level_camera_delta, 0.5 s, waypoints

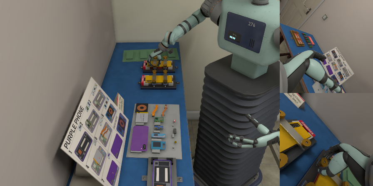R 56 815 1412, 0 100 0, -100 0 4, 31, tips 12 17 104, 20 61 105, 6 62 105. L 291 580 588, -69 -6 72, 71 -29 65, 81, tips 13 10 103, 18 -89 104, 3 -89 105. Base. Camera 1688, -3 59 81, 100 5 0

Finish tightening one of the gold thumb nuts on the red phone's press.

R500501501500502500472t503530490i498484496m499484495 L500500500 B500500500
